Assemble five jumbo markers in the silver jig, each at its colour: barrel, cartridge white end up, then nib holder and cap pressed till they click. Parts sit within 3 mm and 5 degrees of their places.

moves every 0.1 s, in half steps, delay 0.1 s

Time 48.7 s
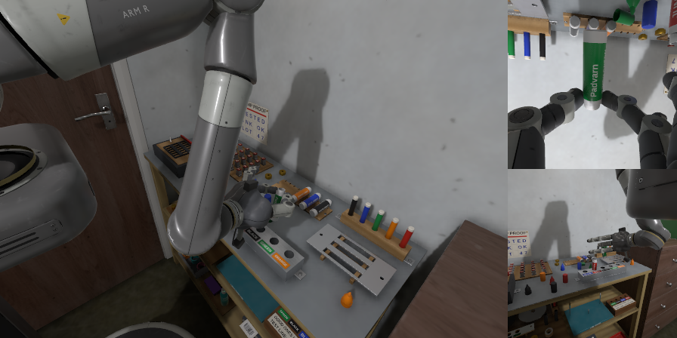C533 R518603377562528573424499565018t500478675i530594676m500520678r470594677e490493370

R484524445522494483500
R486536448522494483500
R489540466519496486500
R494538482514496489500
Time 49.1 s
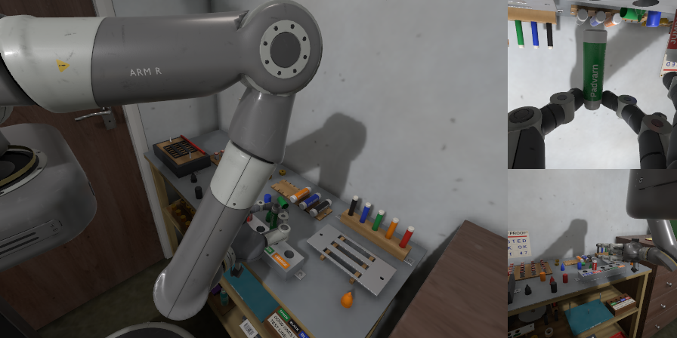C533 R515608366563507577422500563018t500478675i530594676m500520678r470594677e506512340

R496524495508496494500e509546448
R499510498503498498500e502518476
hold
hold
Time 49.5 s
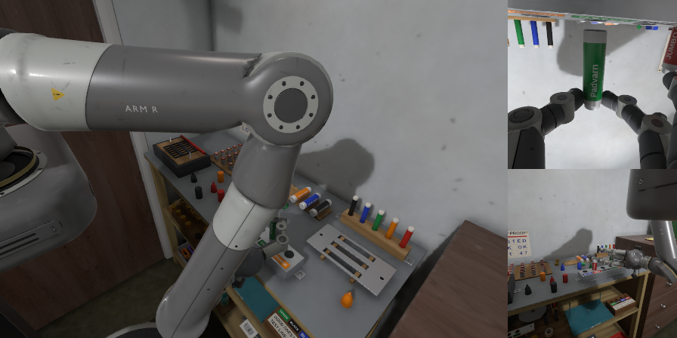C533 R514612364562500579421500562018t500478675i530594676m500520678r470594677e509523328

R500498503
hold
R503502500
R507506502500500503500
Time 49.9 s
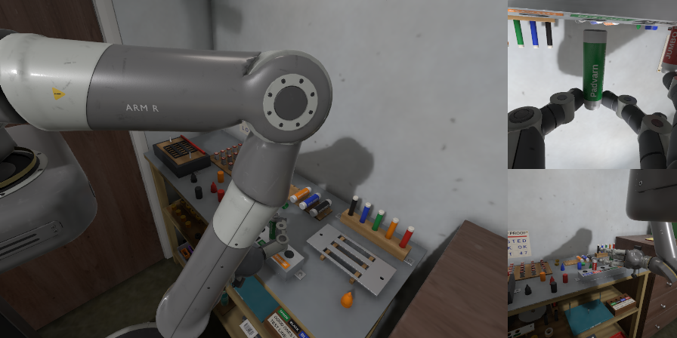C533 R514612365562500579421500562018t500478675i530594676m500520678r470594677e509522328

R507508502501500504500e500500503
R504510502e502502489
R500512500
R499510498
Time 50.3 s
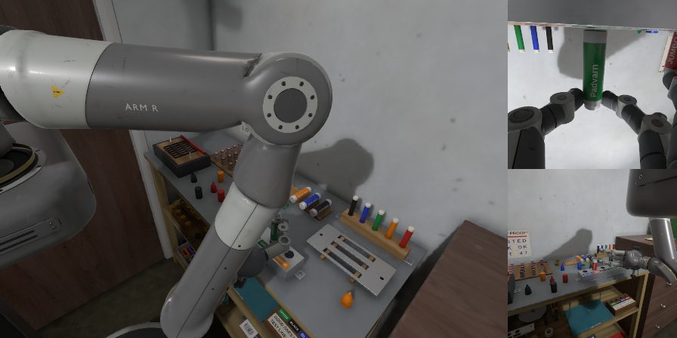C533 R515615365562501579421498562018t500478675i530594676m500520678r470594677e509524327

R500506500e501504494
Re501500492
R500500500
hold
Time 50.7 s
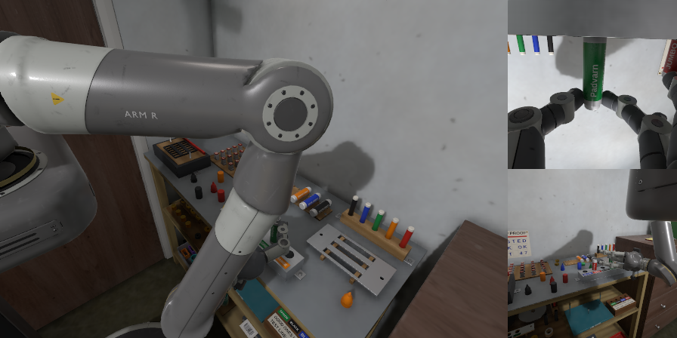C533 R515616365562501579421498562018t500478675i530594676m500520678r470594677e509524326

hold
R500508500
R500518500e500516493
R500524500e500522483
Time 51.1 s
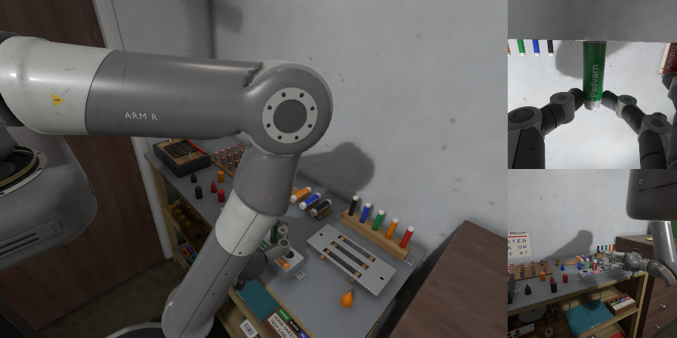C533 R515617365561501579421498561018t500478675i530594676m500520678r470594677e509525326

R499528498
R499524498
R498518501
R498510501
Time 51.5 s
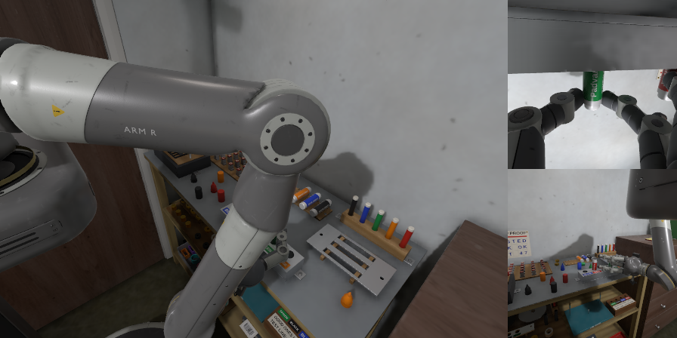C533 R515622365562501579421498562018t500478675i530594676m500520678r470594677e509530324

R500504500
R500502500
hold
Rt500514495m500478491
Rt500505499m500492498
Rt500499500m500501500
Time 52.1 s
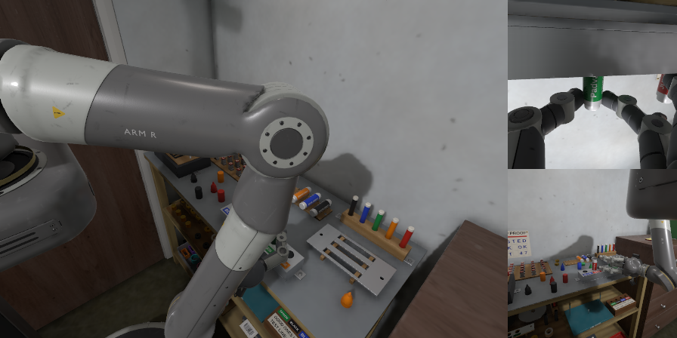C533 R515623365561501579421498561018t500478675i530594676m500520678r470594677e508531324

Rt500498500m500502500
Rt500497500m500503500
Rt500496500m500503500
hold
Ri500510495m500502500r500510495
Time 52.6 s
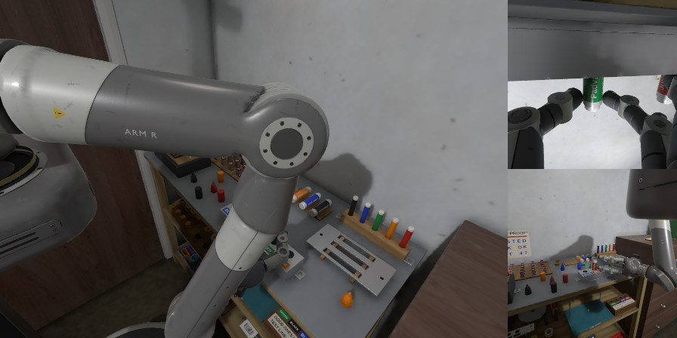C533 R515623365562501579421498562026t500474676i530594676m500524678r470594677e508531324

Ri500517491r500517491
Rt500499500i500517491r500523486
R500496500i500516490m500501500r500519487
R500480500t500499500i500515489
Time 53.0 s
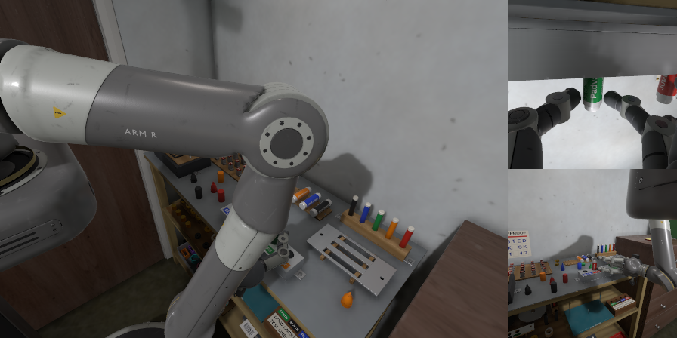C533 R515623365561501579421498562029t500473676i530611668m500525678r470613666e508531324

R500458500r500508493
R500432500i500507494
R504418505498500501500i500503497r500504497
R515440526489502508500i500502498
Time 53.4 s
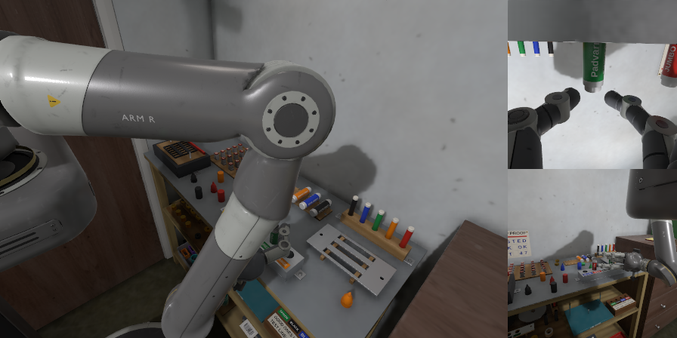C533 R515614365562502579421498562031t500472676i530623659m500526678r470622659e509522324

R527470550479504518500
R533492563474506522500
R531504562472506523500e442408626
R529508556471506524500e428412617
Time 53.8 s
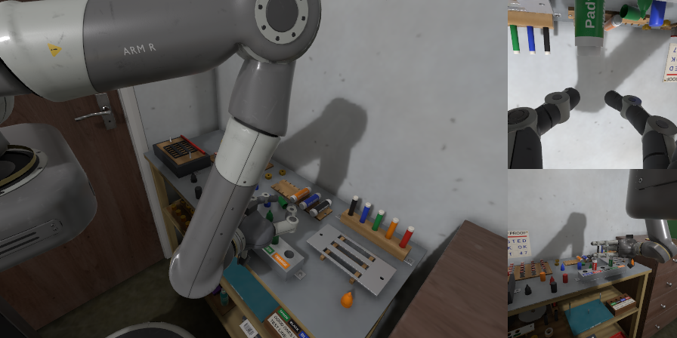C533 R520606374562520576423498564031t500472676i530624657m500526678r470625657e503500345

R530510553471506524500
R528512554471508524500
R528512554471508524500
R528512551471506524500
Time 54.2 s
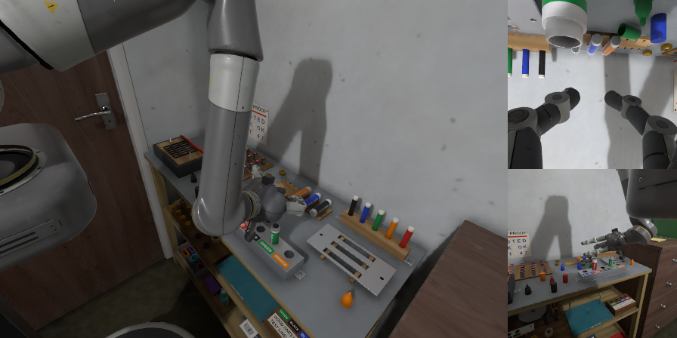C533 R527610388558549565426498568031t500472676i530624657m500526678r470625657e481480373

R527512550472506526500
R527514550471508524500
R527514550471508524500
R527516550471506524500
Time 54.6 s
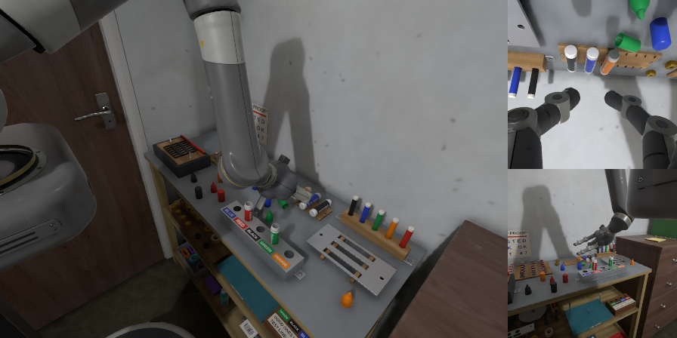C533 R533613399550571550429499571031t500472676i530624657m500526678r470625657e467471382

R526516545471506524500
R523512538476506521500
R519510528480506517500
R514514525484504515500e559494438
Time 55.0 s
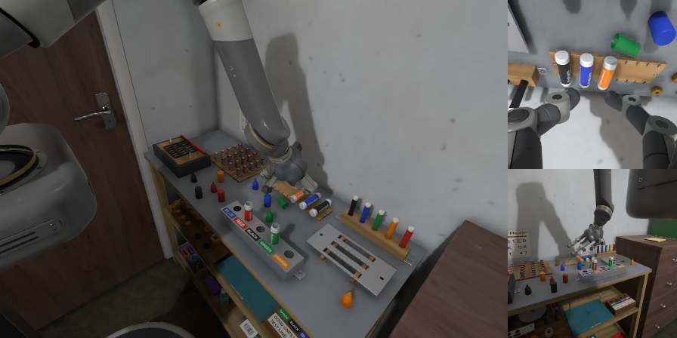C533 R538617408538586533432502573031t500472676i530624657m500526678r470625657e468469378

R515514524485502514500e577502417
R517508522487502512500e580514410
R517506522487502510500e573526417
R512508523487502512500e560536440
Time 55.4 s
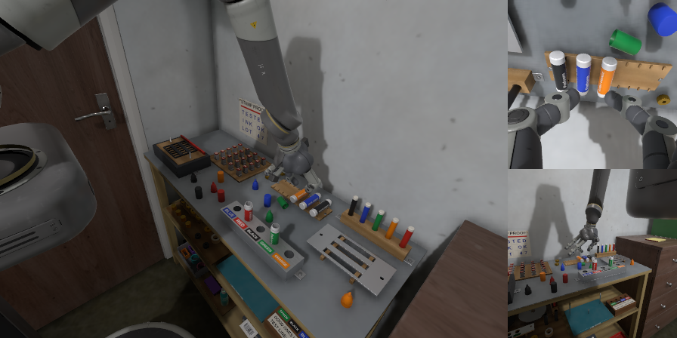C533 R542619413532592524433504574031t500472676i530624657m500526678r470625657e481470366

R516510528487504512500
R520518537482504516500e534562499
R524524545477504520500e523580530
R522526546478504521500e514588545
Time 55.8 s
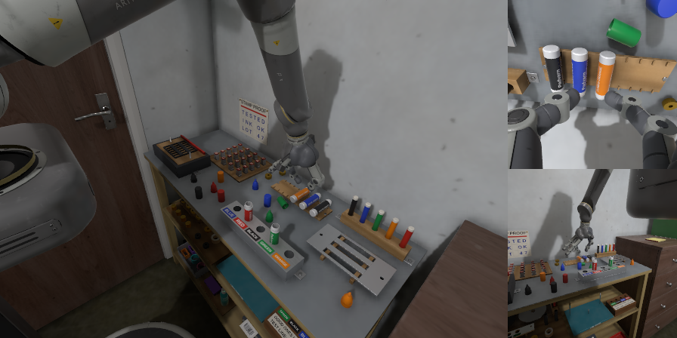C533 R545622419523597512434507575031t500472676i530624657m500526678r470625657e491481358

R520526543482504519500
R518522534485504514500
R514520525487502510500
R509516516492502506500
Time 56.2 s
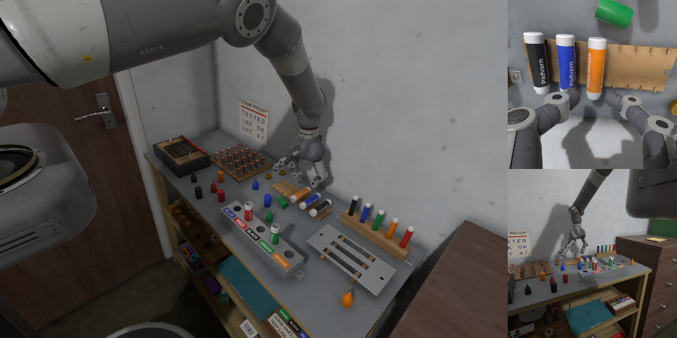C533 R550628429508600496436508576031t500472676i530624657m500526678r470625657e493505370

hold
hold
hold
hold
